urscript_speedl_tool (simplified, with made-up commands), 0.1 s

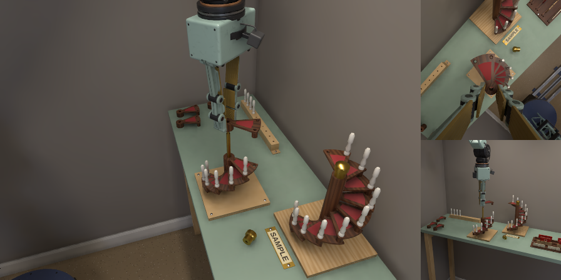R 10 396 570, 0 100 0, -64 0 -77, 27. Base. Camera 652, -4 63 78, 100 7 0

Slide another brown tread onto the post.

speedl(in_tool([-0.001, 0.000, 0.050, 0.00, 0.00, 0.00]), a=5)
rq_move(255)
set_base([0.000, 0.000, 0.00])
